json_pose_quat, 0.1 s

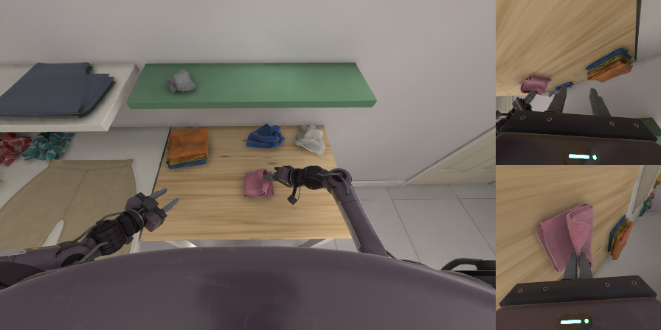R 484 -84 62, 34 68 -65, 0 69 73, 5. L 362 274 152, 74 -35 -58, 58 77 28, 44. Base. Head 0 58. Camera 123 1 747, 53 0 -85, 0 -100 0
{"right": {"position": [0.484, -0.084, 0.062], "rotation": [0.159, 0.068, 0.905, 0.390], "gripper": 0.005}, "left": {"position": [0.362, 0.274, 0.152], "rotation": [0.460, 0.338, 0.821, -0.022], "gripper": 0.044}, "base": [0.000, 0.000, 0.000], "head": [-0.001, 1.013]}

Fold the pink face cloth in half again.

{"right": {"position": [0.484, -0.085, 0.060], "rotation": [0.159, 0.067, 0.906, 0.386], "gripper": 0.004}}
